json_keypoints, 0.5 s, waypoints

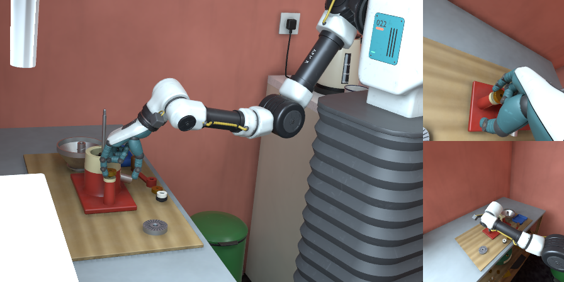R 591 -300 113, 1 -1 -100, 80 -60 1, 35, tips 15 14 125, 15 84 126, 7 43 74, -10 40 66, -21 39 60. Base. Camera 1273 969 714, -56 -76 -33, -82 57 8
{"arm": {"points": [590.6, -299.4, 233.4, 569.3, -283.8, 113.2, 613.2, -316.3, 113.7], "thumb": [14.8, 14.1, 124.6], "index": [15.4, 84.1, 125.9], "middle": [6.6, 43.2, 74.3], "ring": [-10.1, 40.2, 66.3], "little": [-21.1, 39.2, 59.7]}, "base": [0.0, 0.0, 0.000]}

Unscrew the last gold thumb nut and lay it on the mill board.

{"arm": {"points": [569.9, -326.6, 232.6, 549.9, -311.4, 112.4, 591.2, -342.6, 112.8], "thumb": [15.2, 13.4, 124.9], "index": [14.8, 78.7, 124.8], "middle": [6.6, 43.2, 74.4], "ring": [-10.1, 40.2, 66.2], "little": [-21.7, 39.3, 59.2]}}
